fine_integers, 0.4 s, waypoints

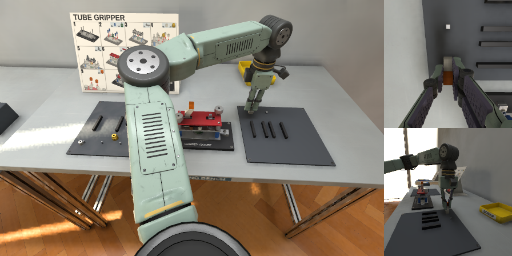R 748 -210 898, 0 0 -100, -100 4 0, 13. Base. Camera 235 1 1320, 68 1 -73, 1 -100 0
74758,-20951,89777,21711,-22682,7,1292,0,0,0

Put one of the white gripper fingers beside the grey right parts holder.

74757,-20953,89677,21713,-22684,4,3013,0,5,0
